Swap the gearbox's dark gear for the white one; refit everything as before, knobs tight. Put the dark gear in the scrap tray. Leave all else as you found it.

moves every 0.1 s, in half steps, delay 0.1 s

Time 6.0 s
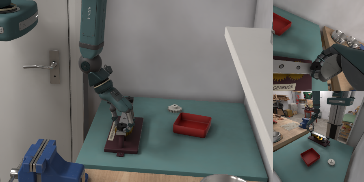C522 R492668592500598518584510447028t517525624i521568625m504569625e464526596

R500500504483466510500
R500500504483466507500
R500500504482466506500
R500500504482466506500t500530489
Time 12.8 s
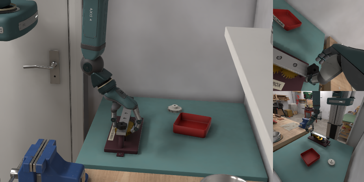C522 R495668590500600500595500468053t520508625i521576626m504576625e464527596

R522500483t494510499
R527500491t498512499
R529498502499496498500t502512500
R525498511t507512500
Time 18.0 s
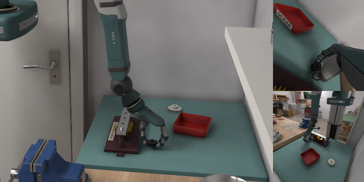C522 R519689600499600500598501481029t515524624i522568626m504568625e471549606

hold
hold
Rt502513497i499491498m500496499
R500500500t501505499i500496499m500499500
Rt500499500i500501500m500501500
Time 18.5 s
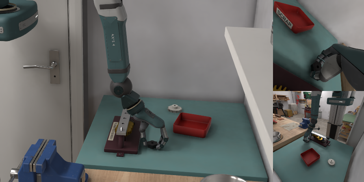C522 R519689600500600500598500480029t515524624i521568626m504568625e471551606

Rt500497500i500503500m500503500
Rt500495500i500505500m500505500
Rt500491500i500511500m500510500
Rt500494500i500508500m500507500
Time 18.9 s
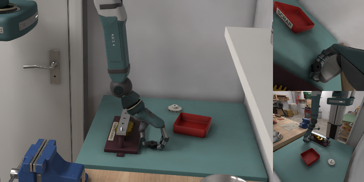C522 R519689600500600500598500480038t515519624i522573626m504573625e471551606

hold
Rt501500500i499500500
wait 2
R500498500
R500496500
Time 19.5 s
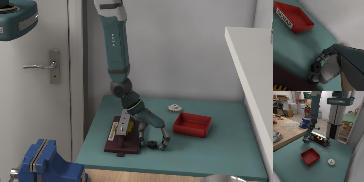C522 R519689600500600500598500480049t515515624i521578626m504579625e471551606

R500478500
R498452501
R498422504500500500500
R495402512502500499500
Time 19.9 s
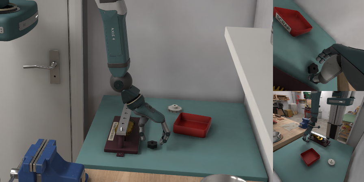C522 R519682600500600500598500480049t515515624i521578626m504579625e471546606

R487400533504500500500
R475410553508500502500
R468436576511500503500
R462464594515500503500
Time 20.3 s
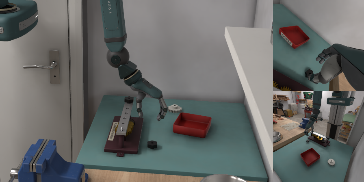C522 R515662608500600504598501480049t515515624i521578626m504579625e467526610

R458486603516500504500
R457496606516500504500
R456502608516498504500
R456502608516496504500
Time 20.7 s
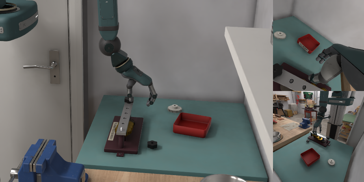C522 R506659629498599515598505481049t515515624i521578626m504579625e465519621

R458500603515496505500
R462500594512496505500
R476506562508498502500
R490512527
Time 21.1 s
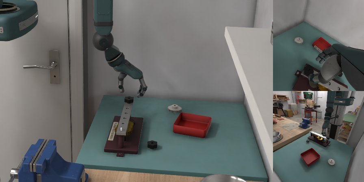C522 R498659649494597524598510484049t515515624i521578626m504579625e464519635

R499512505501500502500
R499506503
hold
hold
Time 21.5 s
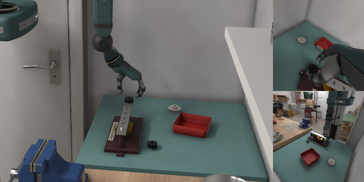C522 R497661651493597525598511484049t515515624i521578626m504579625e465520637

R500514500t500505500i500494500m500495500
R499530498
R500534500t500505500i500493500m500495500
R500528500t500504500i500493500m500495500
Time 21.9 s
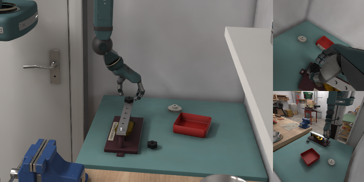C522 R497665651493597525598511485040t515519624i521573626m504574625e466523638

R500516500t500504500i500493500m500495500
R499506498t500504500i500498499m500495500
Rt500504500m500501500
Rt500506498i500492498m500498499
Rt501518495i500484496m500494498
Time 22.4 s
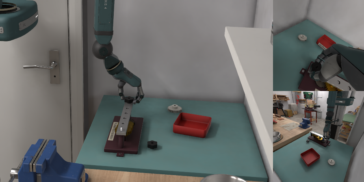C522 R498668651494597525598511485032t516523625i521570625m504571625e467527638

Rt502528491i499477493m500489497
Rt502530489i499476492m500489496
Rt502531489
hold
hold
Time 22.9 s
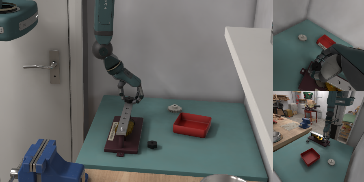C522 R498668651494597525598510484028t516524624i523567625m504569625e467527638

hold
R497500499498498501500
R498500501494488501500
R499500503487478501500
R499500503482470501500
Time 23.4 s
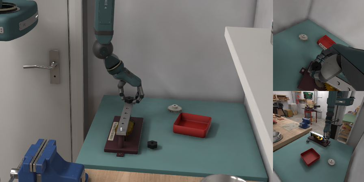C522 R498668651492597521599510489028t516525624i523567625m504569625e467527638

R499500505480468502500
R499500505479466500500
R498500504481466499500
R498500504480466498500
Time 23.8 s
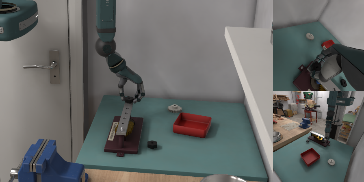C522 R497668651489599505599510511028t515525624i523567625m503569625e466526639

R498502504482466497500
R497502502481466495500
R497502502481466495500
R497502502483466494500
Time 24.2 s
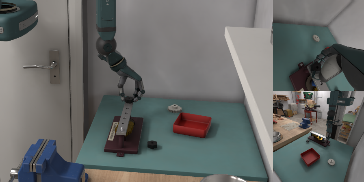C522 R497668652493599490594510534028t514525624i523567625m503569625e466525641

R497502502482468492500t505530489i497477492m502489496
R497502499483468491500
R497502499484472493500
R497504499491484496500
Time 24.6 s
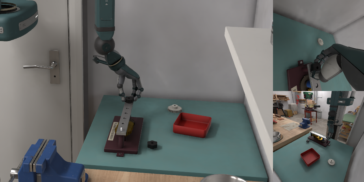C522 R497668652503597477584510553028t515524624i523566625m505568625e465525643

hold
R500502496498498501500
Rt505531489i497478492m500490497
hold
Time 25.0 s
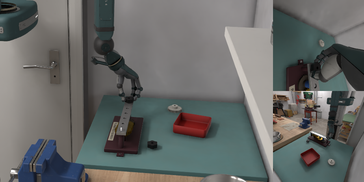C522 R497668652506597475581510558028t515524624i523566625m505568625e465526644

R501504495500502500500t504524493i498483495m500493498
R518506487504512500500t501508498i500494499m500498499
R535508480510522501500t500499500i501501500m501501500
R547508482512524500500t498498500i501503500m501504500
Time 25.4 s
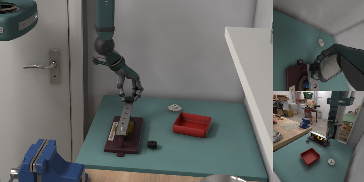C522 R498668651504597477584509554030t519521624i522566625m504567625e465526643

R552504493511520498500t496499500i501505500m500507501
R543500510512518500500t498501499i500509500m500507500
R531498521513516499500t501504499i499507500m499505500
R521496525512516497500t505509500
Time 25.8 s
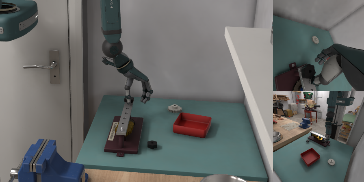C522 R506669651500599484590506542051t507508624i523574625m505574625e467528640

R513494523512516497500t512513501
R503496521513516499500t520516501i499501500
R489498518513516499500t524512502
R477502504513518499500t522502502
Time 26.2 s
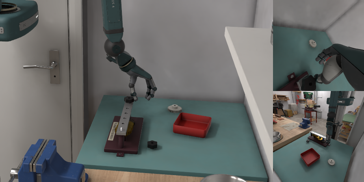C522 R508668657500600493594502535034t508527622i521576625m504576625e466528643

R474502492513518499500t514494501
R479500484509514499500t507494501
R480500486t502493501
R486500483500504500500t496493501
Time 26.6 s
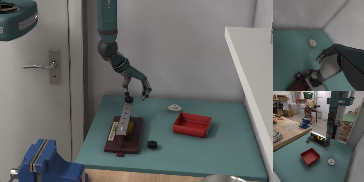C522 R503669656500600500597500525038t527523624i521576625m504576625e466528643

R489500476500506500500t494493501
R497498471500506500500t492495501
R507498473500506500500t490497500
R518500478500504500500t488501500
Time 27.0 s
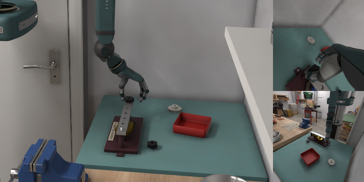C522 R501668651500600500598500522049t525512625i521576625m504576625e467528640

R526500485500504500500t487506499
R531498494t489510499
R532498503t493512499
R528500512t499513499
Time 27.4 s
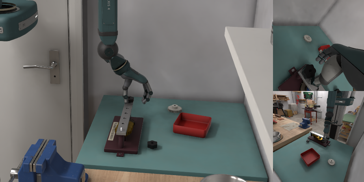C522 R505669649499600500598501519051t508510624i521576625m504576625e467528638

R523498519499496498500t504512499
R512498525499494498500t508510500
R504500528500496500500t512507501
R492500526500496500500t513501502
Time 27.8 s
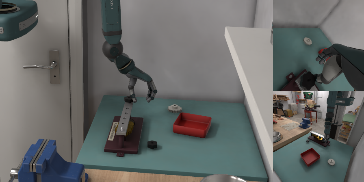C522 R509668653500600500598500522036t504525622i521576625m504576625e467529639

R482502522500496500500t514495502
R475502512500496500500t511491502
R471504503t508487502
R472504495t503485502
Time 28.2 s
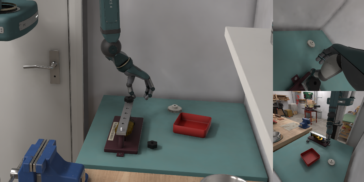C522 R506668657500600500597500525032t521530623i521576625m504576625e466528642

R472502488500502500500t498483502
R479502480500504500500t494485501
R489502476500504500500t493489501
R501500474500506500500t492494500
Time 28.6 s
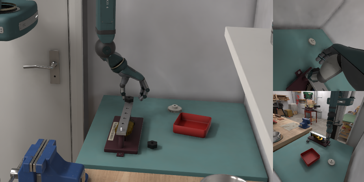C522 R501668654500600500597500523048t524513625i521576625m504576625e466528642

R511500475500506500500t491499500
R517500481500506500500t492503500
R522500485t494507500
R527498494t496510499
